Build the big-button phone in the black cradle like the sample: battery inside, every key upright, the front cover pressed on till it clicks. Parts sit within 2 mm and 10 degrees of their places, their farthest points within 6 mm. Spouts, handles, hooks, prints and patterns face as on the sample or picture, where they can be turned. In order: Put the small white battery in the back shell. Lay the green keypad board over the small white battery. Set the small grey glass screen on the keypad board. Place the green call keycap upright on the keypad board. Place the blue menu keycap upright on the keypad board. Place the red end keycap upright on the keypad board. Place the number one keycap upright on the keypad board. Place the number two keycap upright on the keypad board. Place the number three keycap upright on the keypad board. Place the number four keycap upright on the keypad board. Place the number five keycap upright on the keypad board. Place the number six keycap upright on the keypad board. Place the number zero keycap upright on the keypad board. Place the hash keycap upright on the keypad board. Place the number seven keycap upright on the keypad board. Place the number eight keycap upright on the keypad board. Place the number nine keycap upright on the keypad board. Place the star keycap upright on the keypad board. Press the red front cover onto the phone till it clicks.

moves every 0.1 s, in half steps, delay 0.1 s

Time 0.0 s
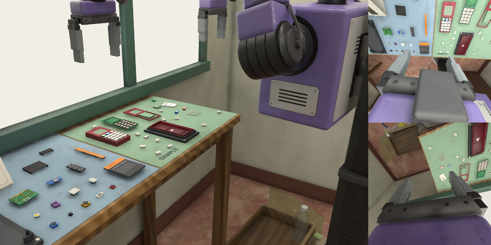C522 R524544549500600500435500424094e606483562 L447542456500600500565500576094e528464444

hold
B495500500
B482500500
B466500500
B457500500
B459500500
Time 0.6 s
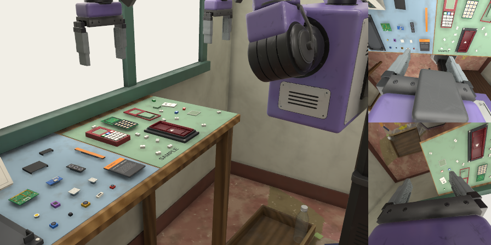C522 R530545544501600499435500424094e612483557 L454543450500600500565500576094e533464439

B470500500
B486500501
B498500505
B502500514
B501500524
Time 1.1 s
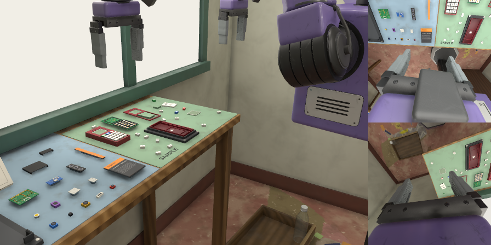C522 R538544536500600500436500423094e621483549 L463542442500600500564500577094e543464430

L505496491 B500500534
R503494491 B500500542
L499500496 B500500551
B500500558
R496502501 B500500564
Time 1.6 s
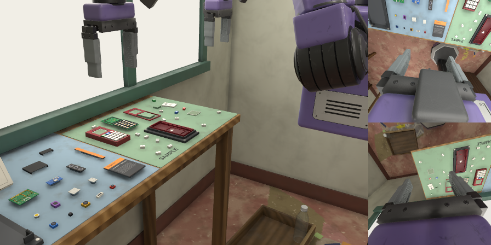C522 R521544521500600500450500413094e600483549 L464542415500600500550500587094e545464419

B500500570
B500500575
L503500497 B500500578
L501500498 B500500580
B500500581
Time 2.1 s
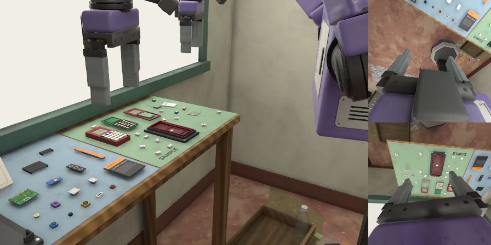C522 R503544496500600500473500404094e576483544 L474542379500600500527500596094e550464405

B500500581
B500500580
B500500577
B500500573
B500500568
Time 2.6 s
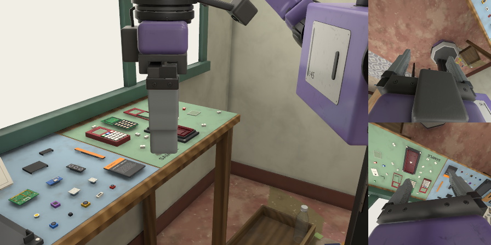C522 R490544462500600500503500400094e545483529 L497542342500600500497500600094e563464388

B500500563
B500500556
L499500502 B500500548
R501500503 B500500539
B500500530
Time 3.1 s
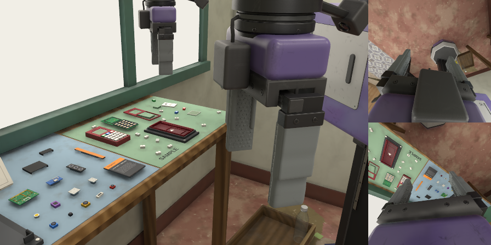C522 R487544436500600500524500403094e526483512 L520542320500600500476500597094e575464379

L499498504 B500500520
B500500511
R499500504 L497498503
hold
hold
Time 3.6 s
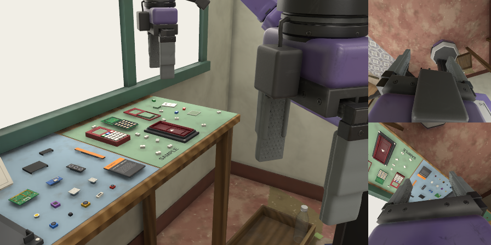C522 R488544430500600500529500404094e521483507 L526542316500600500470500595094e579464377

hold
hold
hold
R501506515500508500470
R500514536500516500500
R498526567500532500500
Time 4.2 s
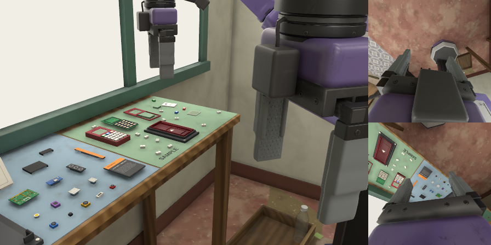C522 R488545431500600500527500404076e521483507 L526542316500600500470500596094e579464377

R498536594500546500500
R498542611500554500500
R499546620500558500500
R499548622501560498500
R501548623501560498500
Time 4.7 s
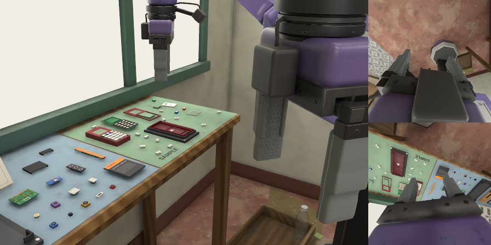C522 R487553453500600499492499400064e525488525 L526542316500600500471500596094e579464377

R499548622503560499500
R499548622502560501500
R499548622502560501500
R499546622502560501500e552610583
R499548622503560499500e551636574
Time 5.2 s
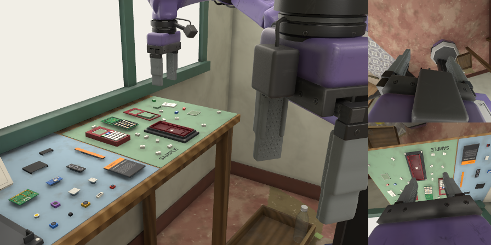C522 R487563479500600499449499414064e536502545 L526542316500600500470500596094e579464377

R499548622503560499500e555648563
R498550624503560499500e563642545
R500548625503562499500e568626531
R500548625503562499500
R500548625503562499500
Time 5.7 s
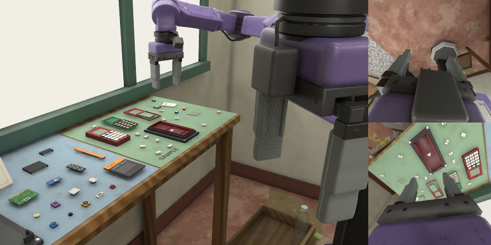C522 R486574508500600499414499449064e551537559 L526542316500600500470500596094e579464377

R499548626503560499500
R499548626503560499500
R499548626503560499500
R500550625503560499500
R499552626503560499500
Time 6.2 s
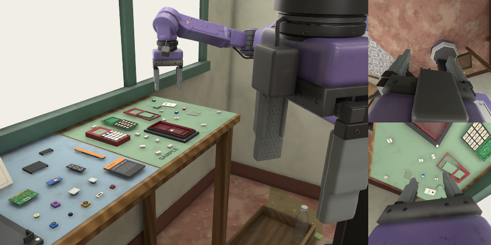C522 R486585534500600499400500491064e564550559 L526542316500600500470500596094e578464377

R498556624503560499500
R499560616502556501500
R499564601502548501500e514534490
R502556570502534501500e508530490
R501546540503520499500e503524491
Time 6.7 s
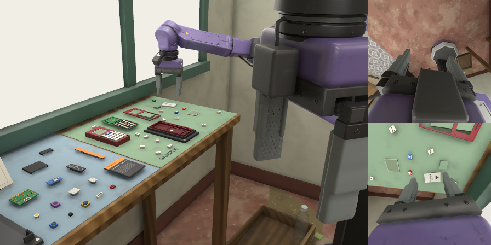C522 R486597556500600499404500527064e568555558 L526542316500600500470500596094e579464377

R498530518e502514494
R500518506
R499508502
hold
hold
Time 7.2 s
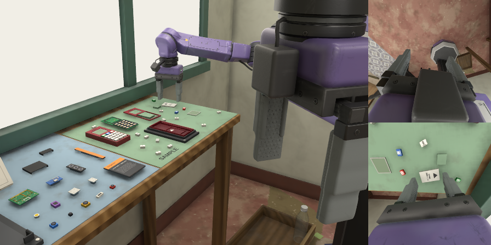C522 R486602559501600500406501533064e569558557 L526542316500600500470500596094e579464377

hold
R500510500
R500520500
R500528500
R499528502
R500524500
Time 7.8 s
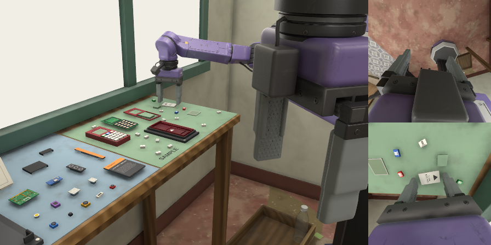C522 R486605559501600500405501533064e569559556 L526542316500600500470500596094e579464377

R500518500
hold
hold
R500504500500500500500
hold
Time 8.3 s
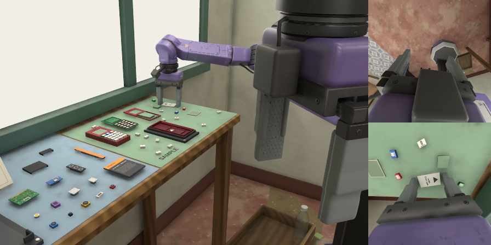C522 R486608559500600500405500533064e569561556 L526542316500600500470500596094e579464377

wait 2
R502498501
R502494501
R500492500
R500494500
hold
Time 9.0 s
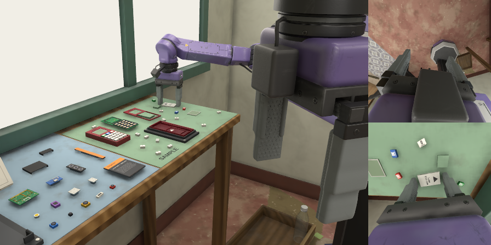C522 R486607559500600500405500533064e569560556 L526542316500600500470500596094e579464377

hold
hold
R500500500500500500483
hold
hold
hold
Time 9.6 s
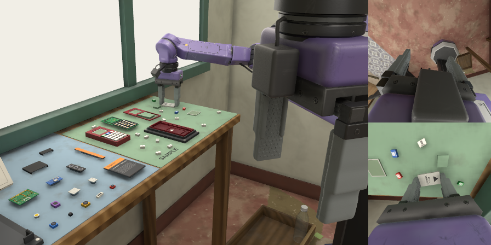C522 R486607559500600500405500533051e569560556 L526542316500600500470500596094e579464377

R500490500
R500476500500500500495
R502458488500502500500
R505448468500504500500
R507452437500506500500
R512470403500510500500e499506497
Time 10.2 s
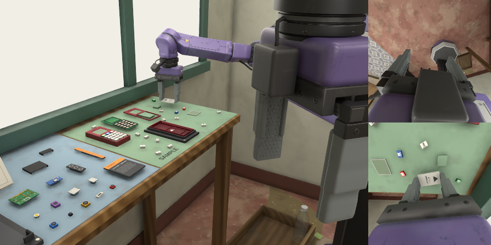C522 R486601558500600500406500534051e569558557 L526542316500600500470500596094e579464377

R515486376500512500500e494516492
R517496362498514499500e489520490
R517498358498514499500e478516490
R517500358498514499500
R517500358498514499500e459494497
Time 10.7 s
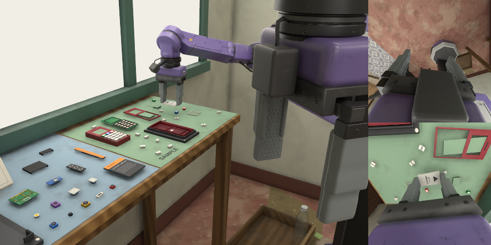C522 R489597532500600501409500542051e567560556 L526542316500600500470500596094e579464377

R517500356497514501500e448478499
R516504360497514501500e439466500
R514510365497512501500e426446500
R511518392e423390510
R509522436497508501500e434336514
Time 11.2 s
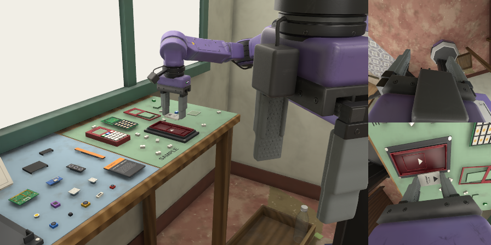C522 R492598502500600501414499551051e555555556 L526542316500600500470500596094e579464377

R506522468e446310503
R503520480e456356487
R499516485e471420486
R497512490e484472490
R497506497498500499500e493494496
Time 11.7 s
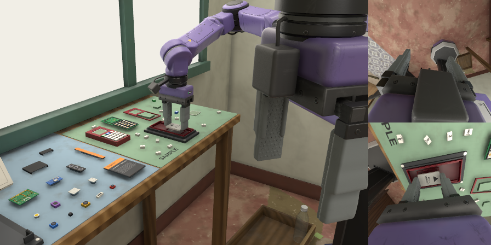C522 R494603492500600501416499554051e543523555 L526542316500600500471500596094e579464377

hold
hold
hold
hold
R500500500
R500504500
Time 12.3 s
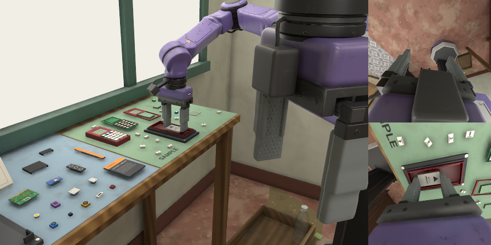C522 R493603492500600500416500554051e543523555 L526542316500600500470500596094e579464377

R500508500
R500508500
R500506500
hold
hold
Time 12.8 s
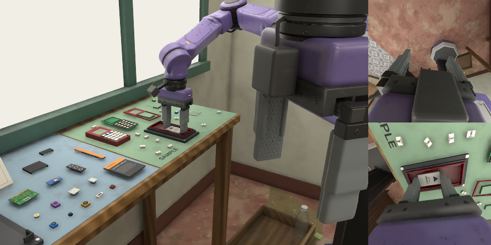C522 R493604492500600500416500554051e542522555 L526542316500600500470500596094e579464377

R500504500500498500490
R500508500
R500510500
R500510500500500500500
hold
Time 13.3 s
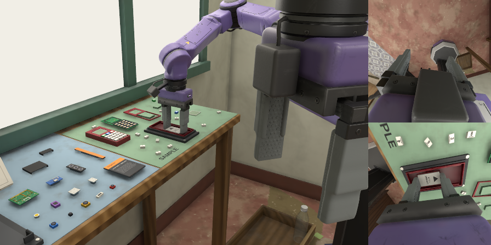C522 R493604492500600500415500553051e542522555 L526542316500600500470500596094e578464377

hold
R502504501
R502500501
hold
hold
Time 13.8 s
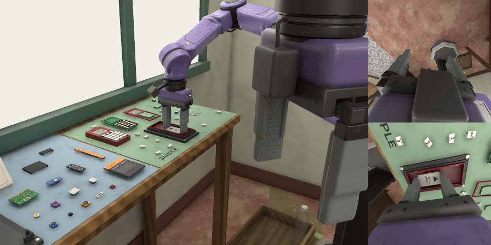C522 R493604492500600500415500553051e542522555 L526542316500600500470500596094e578464377

hold
hold
hold
R498500499500500500510
R498500499500500500507
hold
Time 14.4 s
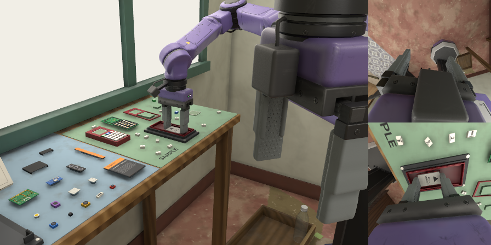C522 R494604492500600500415500553060e542522555 L526542316500600500470500596094e579464377

hold
R502496501
R502486501e509518505
R498474499500502500500e513530511
R484464505500518500500
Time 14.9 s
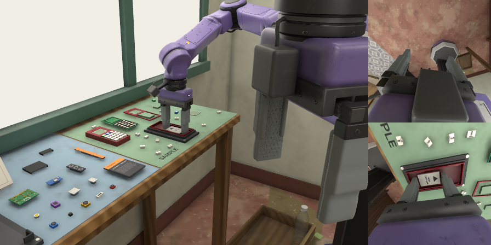C522 R493604492500600500415500553058e543523555 L526542316500600500470500596094e579464377

R466462514500536500500
R434472526500568500500
R410486535500594500505
R392494539500612500500
R385498541502618501500
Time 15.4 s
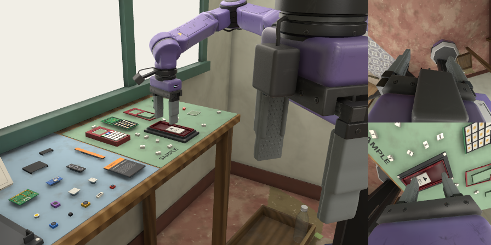C522 R484597496500600500439500579063e541521554 L526542316500600500470500596094e579464377

R383498541501622503500
R383500541501620503500
R388504538499616502500
R399508536499604502500
R426512526499576502500
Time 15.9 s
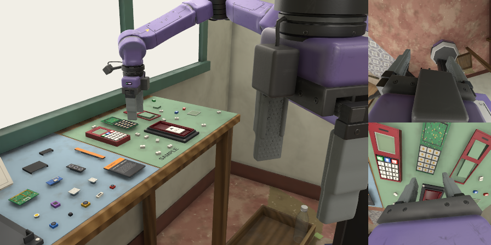C522 R459597505501600500523500597063e527513543 L526542316500600500470500596094e579464377

R456516517501546503500
R480516508
R494512504
R499506504500502500500
hold
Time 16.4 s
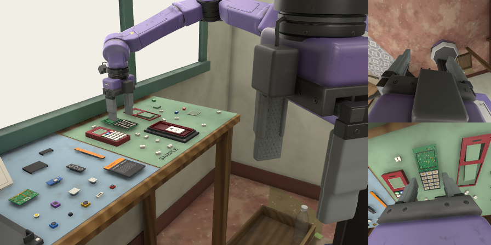C522 R449600508500600500556500583063e521514537 L526542316500600500470500596094e579464377

hold
hold
R501508498
R501518498
R500524500
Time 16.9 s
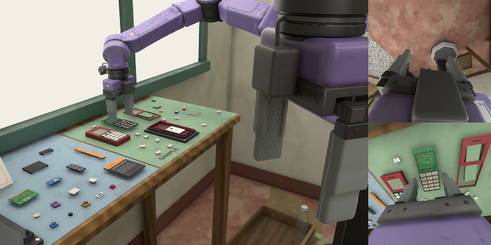C522 R449601508500600500557500582063e521515537 L526542316500600500470500596094e579464377

R500524500
R500518500
hold
hold
hold
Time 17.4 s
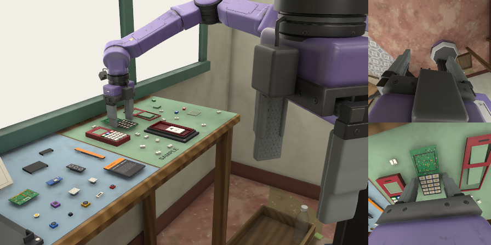C522 R449605508500600500557500582063e520516536 L526542316500600500470500596094e579464377

R500500500500502500484
hold
hold
hold
R502498501500500500494
R502488501
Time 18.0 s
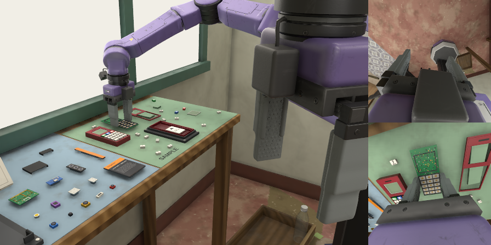C522 R449605508500600500557500582051e520516537 L526542316500600500470500596094e579464377

R502474501
R512460496
R530454487500498500500
R563464477
R589478467500498500500
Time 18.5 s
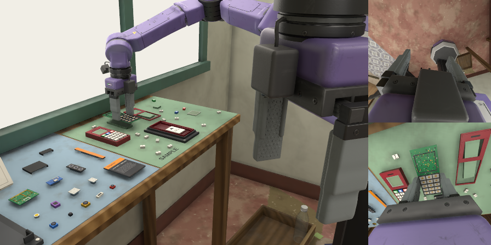C522 R452599507500600500557500582051e523514539 L525542316500600500470500596094e579464377

R611492459500496500500
R618498456
R624502453
R622504453499496497500
R614508456
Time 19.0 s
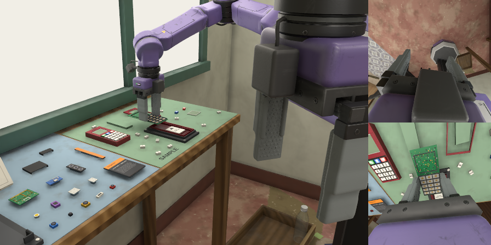C522 R476597499499600500555500583051e536517550 L526542316500600500470500596094e579464377

R597512463
R568518474
R539522486
R516518495
R507514498
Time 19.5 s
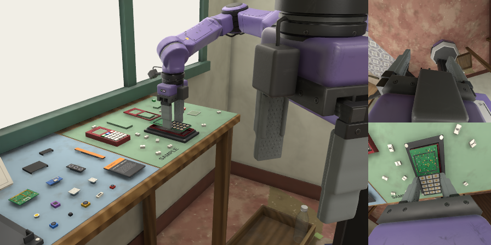C522 R492600492500600500554500584051e544527556 L526542316500600500470500596094e579464377

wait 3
R500500500
hold
hold
R499500502
R499502502
R499504502
R500508500
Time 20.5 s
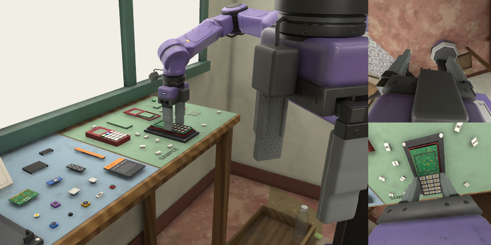C522 R492602493500600500554500584051e544527556 L526542316500600500470500596094e579464377

R500508500
hold
hold
hold
R500502500500500500510
R500502500500500500505
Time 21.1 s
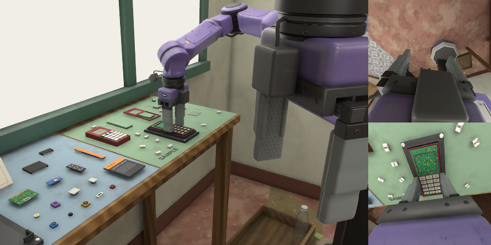C522 R492603493500600500554500584051e543527556 L526542316500600500470500596094e579464377

hold
hold
R500492500
R500482500
R502472507
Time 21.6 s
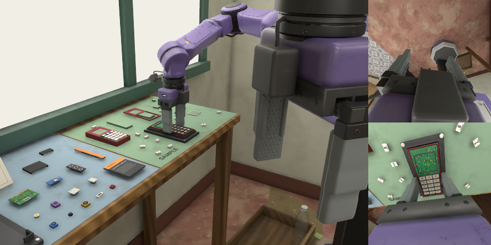C522 R492603493500600500554500584057e543527556 L526542316500600500470500596094e579464377

R507468522502498501500
R518472546500496500500e569600519
R529482577500496500500
R540494606500496500495
R545500623502496501500
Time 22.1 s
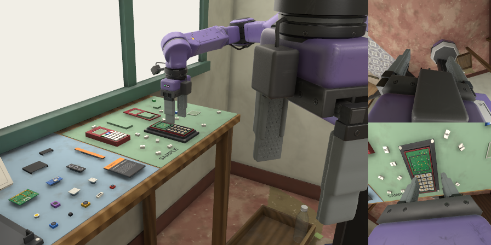C522 R494597499500600499552501585056e554541559 L526542316500600500470500596094e579464377

R549502631503496499500
R549502631503496499500
R546504625503496499500
R541510615504494499500
R532516591
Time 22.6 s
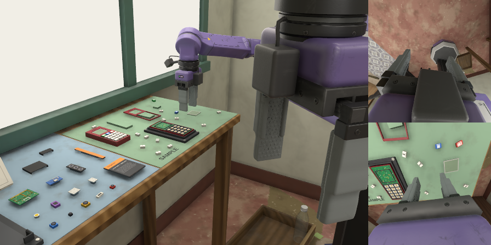C522 R504597525499600499550502587051e581553558 L526542316500600500470500596094e579464377

R522522558
R511520529
R504516512
R501510504
hold
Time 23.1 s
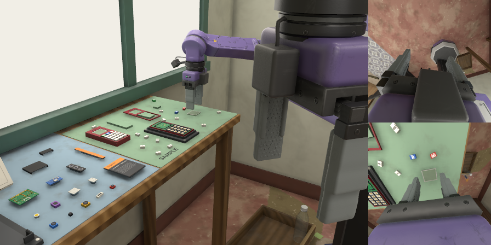C522 R509601538500600500548500588051e590554557 L526542316500600500470500596094e579464377

R500502500
hold
hold
R501504498
R501510498500498500500
R501520498
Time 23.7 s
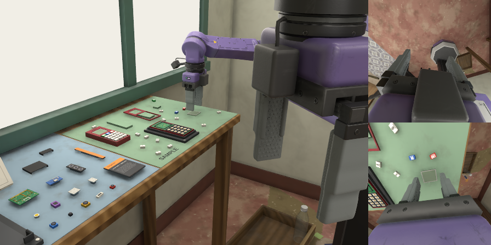C522 R509602538500600500548500588051e590554557 L526542316500600500470500596094e579464377

R500526500
R500524500
R500520500
hold
hold
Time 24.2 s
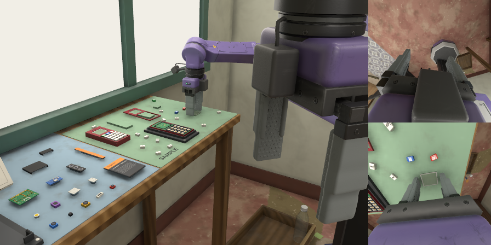C522 R509607538500600500547500588051e591555556 L526542316500600500470500596094e579464377

hold
hold
R500500500500500500485
hold
hold
hold
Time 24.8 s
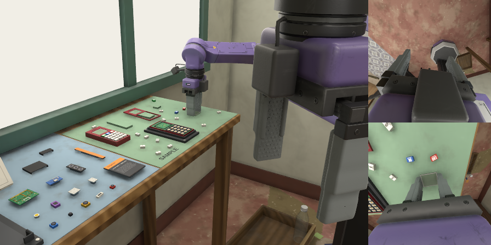C522 R509607538500600500547500588039e591555556 L526542316500600500470500596094e579464377

R500492500
R501478498500500500496
R496462492
R489448482
R474450459500502500500
R456464430498504499500
